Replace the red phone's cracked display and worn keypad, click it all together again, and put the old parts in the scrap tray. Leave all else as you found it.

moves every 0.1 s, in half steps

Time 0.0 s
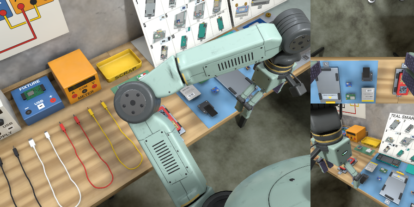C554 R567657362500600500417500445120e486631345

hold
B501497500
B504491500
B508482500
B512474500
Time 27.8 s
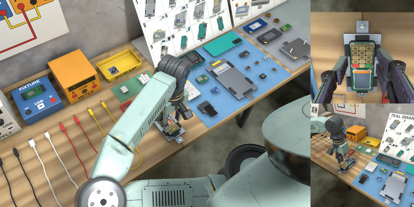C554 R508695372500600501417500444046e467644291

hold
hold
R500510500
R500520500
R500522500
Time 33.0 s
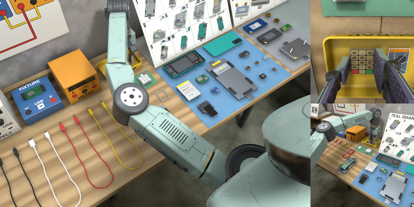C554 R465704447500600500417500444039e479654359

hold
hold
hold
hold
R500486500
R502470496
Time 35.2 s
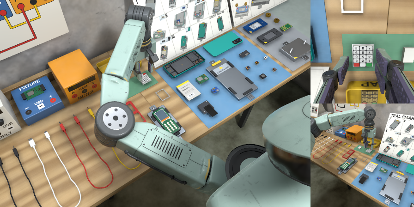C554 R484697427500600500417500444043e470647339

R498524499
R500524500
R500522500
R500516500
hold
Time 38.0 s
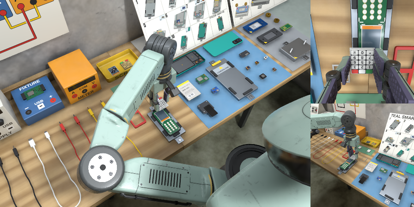C554 R501695389499600501417500444036e466643308

R539502410
R535504421
R529508436
R519514460e505502467
R508518482
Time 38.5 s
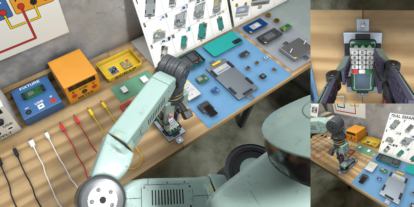C554 R508697372500600500417500444036e467645292

R503512493
hold
hold
R499504502
R499508502
R500508500
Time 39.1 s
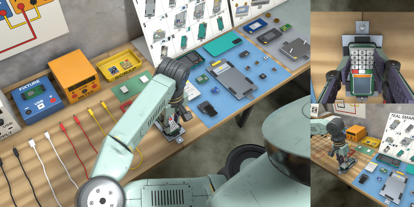C554 R508699372500600500417500444036e467645292

R500508500
R500506500
R500506500
hold
hold
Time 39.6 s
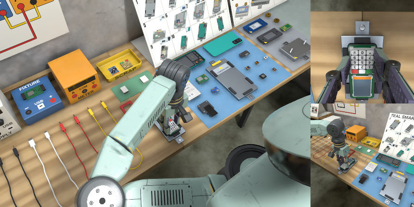C554 R508700372500600500417500444036e466646292

R500504500500500500515
R500504500500500500509
hold
hold
hold
hold
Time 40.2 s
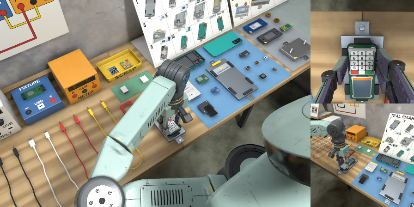C554 R508701372500600500417500444045e466646292

R499486502
R499476508
R496476531
R490482554
R487490579
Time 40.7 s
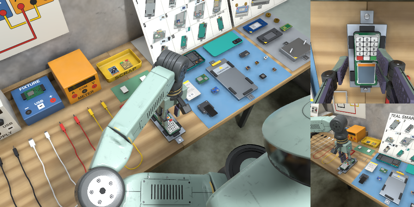C554 R507696378500600500417500444045e466643298

R485496589
R484500595
R485502593
R486506585
R488510571
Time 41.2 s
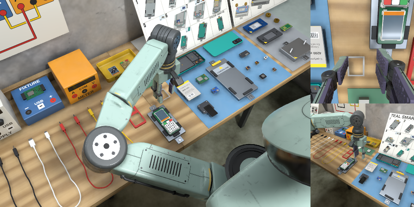C554 R503696403500600499417499444045e467643321

R492516544
R497520518e501502509
R498514504
hold
R500502500
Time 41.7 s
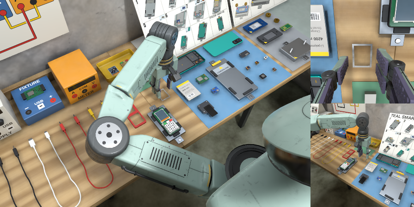C554 R502699409500600499417499444045e467644326

hold
R500502500
R500508500
R500516500
R500522500
R500524500
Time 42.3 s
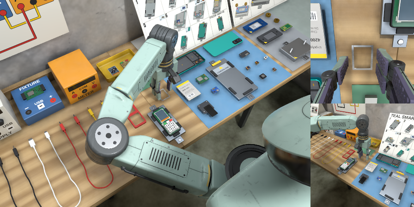C554 R502702409500600500417500444045e467645326

R500520500
R500514500
hold
R498502499
hold
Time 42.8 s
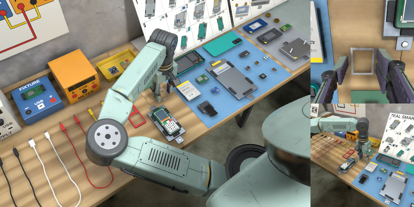C554 R502705409500600500417500444045e466647326

hold
R500500500500500500482
hold
hold
hold
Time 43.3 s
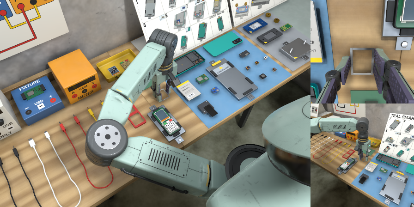C554 R502706409500600500417500444037e466647326

hold
hold
hold
hold
hold
hold
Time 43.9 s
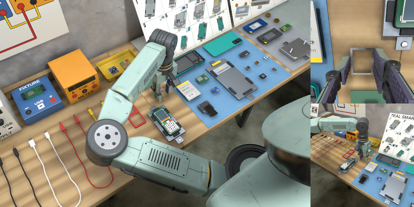C554 R502706409500600500417500444037e466647326

R500486500
R501470498
R499456482
R498450458
R498464428
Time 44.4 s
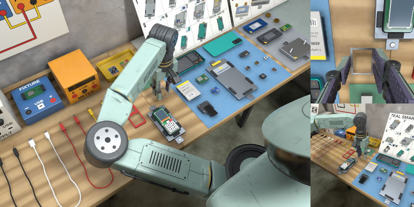C554 R502697404499600500417500444037e467643321

R498486406
R498500406
R498508421
R497516449
R498520478
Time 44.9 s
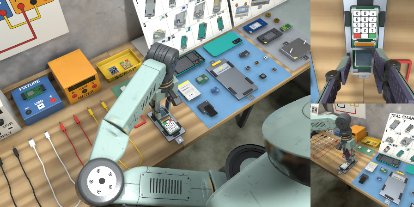C554 R501697383500600500417500444037e466645300

R500514494
R501506498
hold
hold
R500502500
R500504500
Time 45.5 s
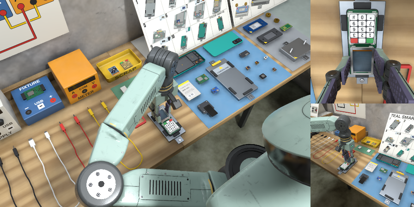C554 R501699382500600500417500444037e465645300

R500506500
R500508500
R500508500
R500506500
R500504500
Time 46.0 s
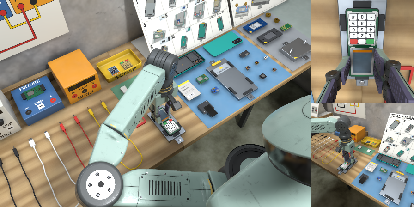C554 R501700382500600500417500444037e465646300

R500504500
hold
hold
R500500500
R500498500
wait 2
R500498500500500500515
R500498500500500500508
hold
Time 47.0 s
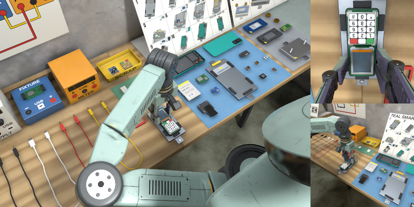C554 R501700382500600500417500444045e465646300

hold
hold
hold
R500488500500500500513
R493478501
R470478505
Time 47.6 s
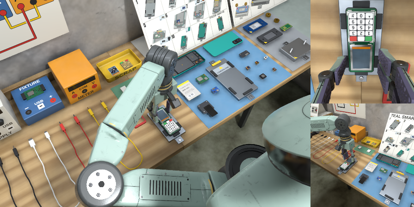C554 R499697383500600500417500444055e465645300

R444484509
R424490516e499504491
R413498516e498508495
R420504515e495514496
R434508514e496512500
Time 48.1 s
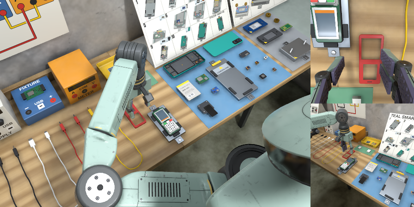C554 R481696386500600500417500444058e465648298

R458514508e497510501
R481518503e497510501
R495514502502502501500e499506497
hold
R500500500
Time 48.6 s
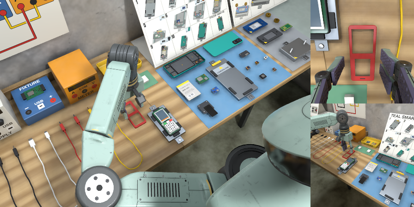C554 R475699387500600500416500445058e464650298

hold
hold
R500508500
R500518500
R500524500
R500526500
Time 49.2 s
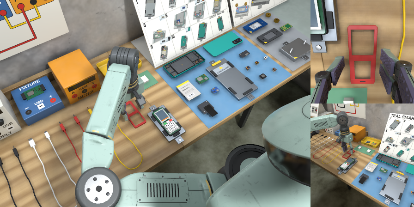C554 R475702388500600500416500445058e464651298

R500522500
R500514500
R500508500
hold
hold
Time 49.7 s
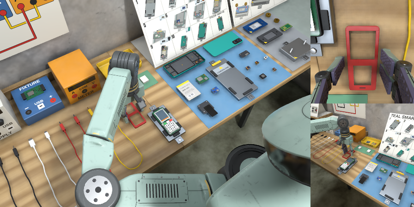C554 R475705388500600500416500445058e464653298

hold
R500498500500500500480
hold
hold
hold
hold
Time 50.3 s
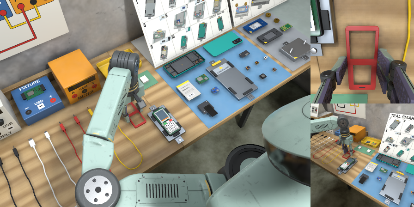C554 R475705388500600500416500445048e464653298

hold
hold
hold
hold
hold
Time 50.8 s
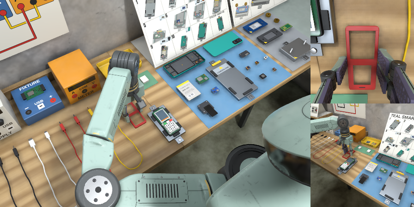C554 R475705388500600500417500445047e464653298

R500490500
R501474498
R506456496
R518446494
R550458484
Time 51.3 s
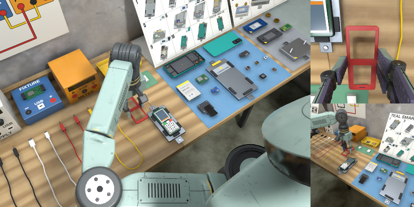C554 R478695386500600501417500445047e465649298

R578478474
R591490469
R591498469
R578504474499498497500
R562508480
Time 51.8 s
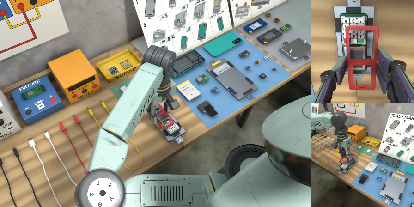C554 R499694379499600501417500444047e466644295

R538514487
R518518494
R507514499
hold
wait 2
R498502499
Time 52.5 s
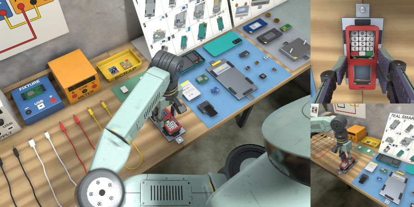C554 R504697377500600500417500444047e466645296

R498506499
R500510500
R500514500
R500514500
R500512500
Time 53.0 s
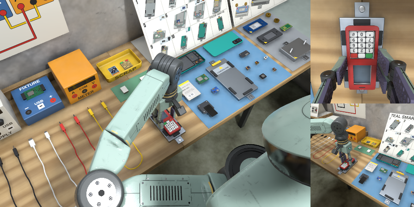C554 R504700377500600500417500444047e466646296

hold
hold
R500500500
R500498500e503492499
hold
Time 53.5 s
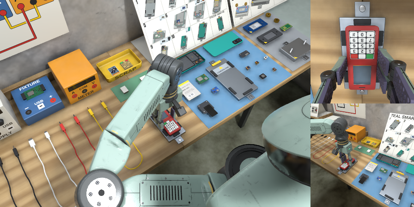C554 R504700377500600500417500444047e466646296

hold
hold
R500498500500500500515
R500498500500500500510
hold
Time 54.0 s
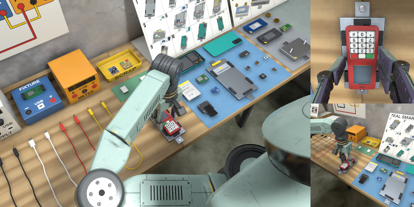C554 R504700377500600500417500444057e466645295

hold
hold
hold
R500488500500500500540
R500474500500500500540
R501456498500500500540
